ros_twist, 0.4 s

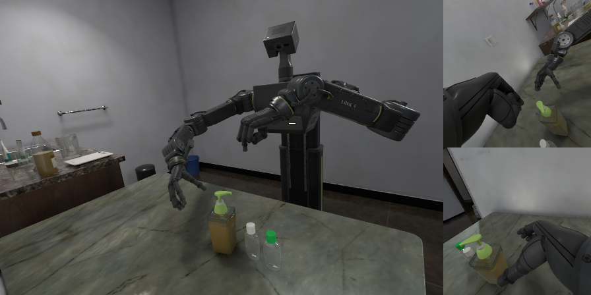R 677 -27 154, -11 76 -64, 99 14 0, 81, tips 12 -11 103, 18 89 104, 3 90 106, -11 89 102, -24 88 86. L 609 127 293, 19 -29 -94, -72 60 -33, 0, tips 17 -37 67, 14 -40 104, 5 -37 62, -8 -33 56, -18 -33 50. Camera 1068 440 445, -73 -63 -25, -63 77 -11

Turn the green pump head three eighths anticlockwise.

right_twist: {linear: {x: 0.003, y: -0.018, z: 0.022}, angular: {x: 0.00, y: 0.00, z: 0.00}}
right_gripper: {position: 0.081}
right_thumb: {thumb_x: 0.000, thumb_y: 0.000, thumb_z: 0.000}
right_index: {index_x: 0.000, index_y: 0.000, index_z: 0.000}
right_middle: {middle_x: 0.000, middle_y: 0.000, middle_z: 0.000}
right_ring: {ring_x: 0.000, ring_y: 0.000, ring_z: 0.000}
right_little: {little_x: 0.000, little_y: 0.000, little_z: 0.000}
left_twist: {linear: {x: 0.001, y: 0.000, z: -0.002}, angular: {x: 0.00, y: 0.00, z: 0.00}}
left_gripper: {position: 0.000}
left_thumb: {thumb_x: 0.000, thumb_y: 0.000, thumb_z: 0.000}
left_index: {index_x: 0.000, index_y: 0.000, index_z: 0.000}
left_middle: {middle_x: 0.000, middle_y: 0.000, middle_z: 0.000}
left_ring: {ring_x: 0.000, ring_y: 0.000, ring_z: 0.000}
left_little: {little_x: 0.000, little_y: 0.000, little_z: 0.000}
